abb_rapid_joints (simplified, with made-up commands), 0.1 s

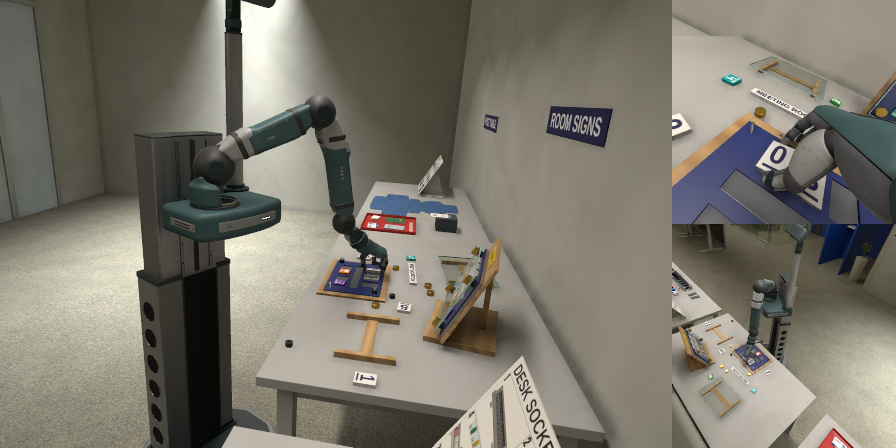R joints -60 56 114 -31 35, 305 484 27, -22 31 -93, 84 54 -2, 30, tips 16 16 124, 15 76 125, 6 45 63. Torso joints 766. Base. Camera 1061 -765 606, -57 77 -28, 79 61 5
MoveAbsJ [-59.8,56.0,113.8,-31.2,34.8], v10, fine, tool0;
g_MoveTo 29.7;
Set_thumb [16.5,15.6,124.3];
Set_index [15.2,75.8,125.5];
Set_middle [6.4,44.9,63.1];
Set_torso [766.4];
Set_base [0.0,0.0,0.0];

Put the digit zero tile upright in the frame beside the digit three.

MoveAbsJ [-59.8,56.1,113.7,-31.0,34.9], v10, fine, tool0;
g_MoveTo 29.0;
Set_thumb [16.5,14.6,124.3];
Set_index [15.2,76.8,125.5];
Set_middle [6.4,44.9,63.0];
